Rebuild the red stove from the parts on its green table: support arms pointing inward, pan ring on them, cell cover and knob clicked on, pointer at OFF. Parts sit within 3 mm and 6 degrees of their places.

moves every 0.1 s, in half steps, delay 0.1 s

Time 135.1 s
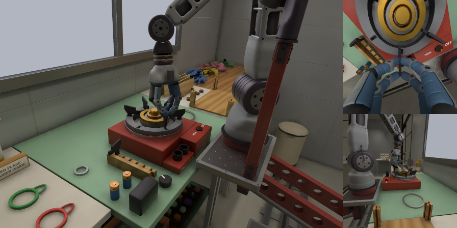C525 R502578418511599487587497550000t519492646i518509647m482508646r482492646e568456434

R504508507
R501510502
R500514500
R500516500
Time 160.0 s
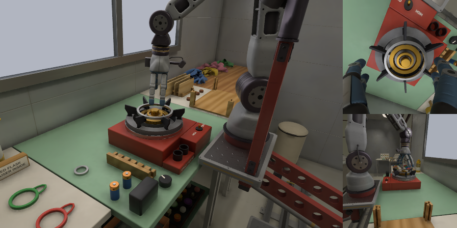C525 R495575448500600499499499400126t519419642i518581643m482581643r482419642e572456444

hold
hold
hold
hold
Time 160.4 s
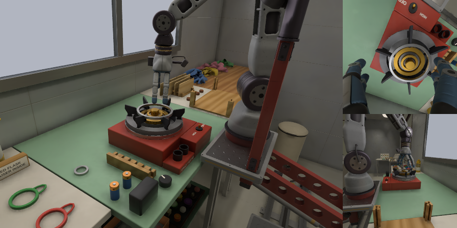C525 R495575449500600499499499400126t519419642i518581643m482581643r482419642e572456444

hold
B500498500
B500490500
B500475500
B500460500
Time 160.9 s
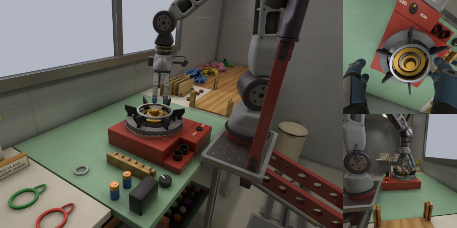C525 R496575450500600499499499400126t519419642i518581643m482581643r482419642e572456445

B499449500
B499444501
B501442501
B500445500
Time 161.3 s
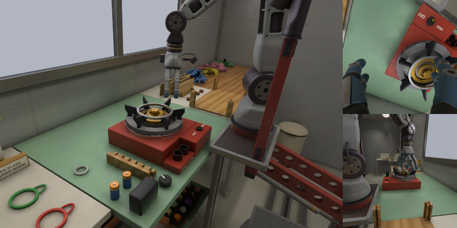C525 R508575470500600499499499400126t519419642i518581643m482581643r482419642e586456468

B499453500
B500466500
B500480500
hold
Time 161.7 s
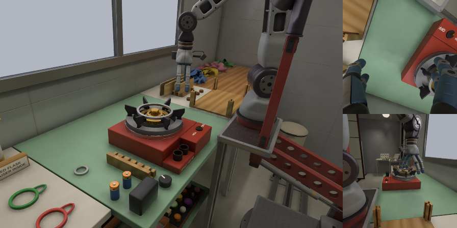C525 R517575486500600499499499400126t519419642i518581643m482581643r482419642e593456481

hold
hold
hold
hold
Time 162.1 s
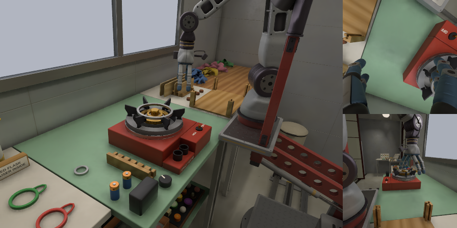C525 R518575487500600499499499400126t519419642i518581643m482581643r482419642e594456482

hold
R500494500
R502486499e501486498
R502482499e499480498
R500490500
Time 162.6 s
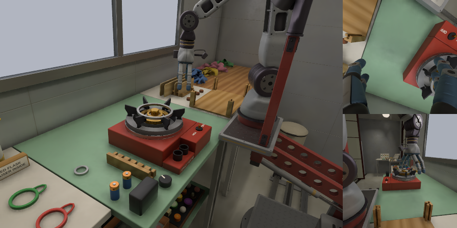C525 R518573487500600499499499400126t519419642i518581643m482581643r482419642e595454482

hold
hold
hold
R484500465500504500500t500501501i500498501m500498501
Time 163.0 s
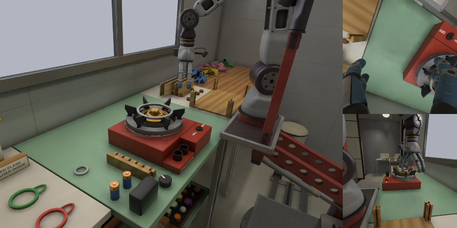C525 R518572487500600499499499400126t519419642i518581643m482581643r482419642e594454482

R467500428500508500500t500504503i500494503m500494503r500504502
R456500407500510500500t500508504i500491504m500491504r500507504
R455500403500512500500t500510503i500489503m500489503r500510504
R454502399498512501500t500510502i500489502m500489502r500510503
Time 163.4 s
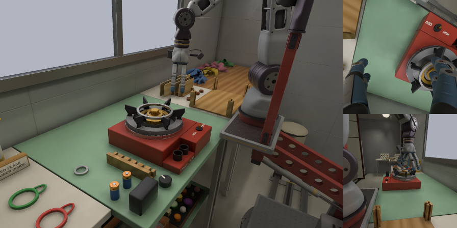C525 R509572469500600500492500400126t519427646i518573646m482573646r482425645e586455479

R454502399498512501500i500490500m500490500r500510501
R454502399498512501500t500503500i500490500m500491500r500510501
R454502399498512501500t500503500i500490500m500490500r500510500
R454504399498512501500t500506500i500489500m500489500r500510500
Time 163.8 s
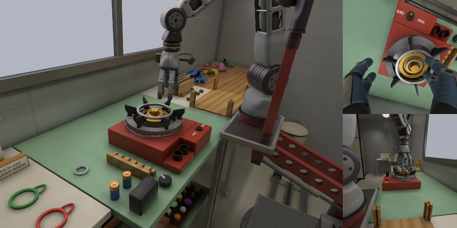C525 R499572447500600500483500401110t519434647i518560647m482560647r482437647e575458471

R454506399498512501500t500509500i500489500m500489500r500511500
R454508401498512501500t500510500i500489500m500489500r500511500
R454508401500510500500t500509500i500489500m500489500r500512500
R454510401500510500500t500508500i500489500m500488500r500512500
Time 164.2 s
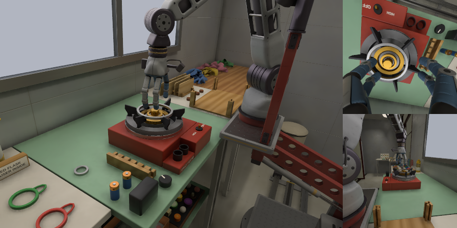C525 R491574427500600500475500403089t519444647i518548647m482549647r482449647e566462464

R456512400499512502500t500508500i500488500m500488500r500512500
R456514400499512502500t500509500i500488500m500488500r500512500
R454518401498512501500t500509500i500488500m500488500r500512500
R455522403498512501500t500509500i500488500m500488500r500512500
